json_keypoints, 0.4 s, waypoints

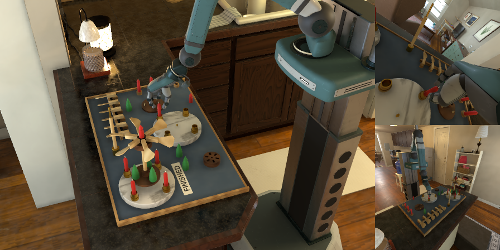R 535 -221 1021, 2 1 -100, 88 -47 2, 12, tips 15 28 124, 15 66 125, 7 44 69. Base. Camera 955 994 2008, -31 -70 -65, -91 41 -1
{"arm": {"points": [532.5, -221.7, 1141.0, 521.3, -213.4, 1020.7, 549.6, -228.5, 1021.4], "thumb": [15.4, 27.7, 124.0], "index": [15.1, 66.0, 124.7], "middle": [6.7, 43.6, 68.8]}, "base": [0.0, 0.0, 0.000]}

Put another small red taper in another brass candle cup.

{"arm": {"points": [522.2, -242.7, 1162.7, 511.3, -234.7, 1042.5, 538.7, -249.3, 1043.0], "thumb": [15.4, 27.8, 124.1], "index": [14.9, 66.2, 124.5], "middle": [5.7, 43.6, 74.6]}, "base": [-0.3, 0.0, -0.001]}
